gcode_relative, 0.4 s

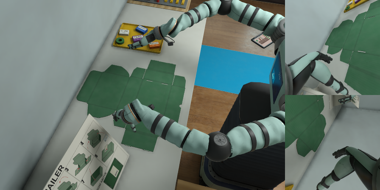R 754 -124 1003, 71 -38 -59, 50 87 4, 81, tips 13 -10 103, 18 89 104, 3 90 105. L 684 301 925, -11 5 -99, -89 43 12, 81, tips 13 10 103, 18 -89 104, 3 -90 105. Base. Camera 485 774 1812, 15 -58 -80, -96 -27 1

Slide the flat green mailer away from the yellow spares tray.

T1 G91 G1 X-34.7 Y-44.7 Z-56.0 A15.9 B27.2 C-18.8 S80.6
T2 G91 G1 X-0.3 Y-0.3 Z0.3
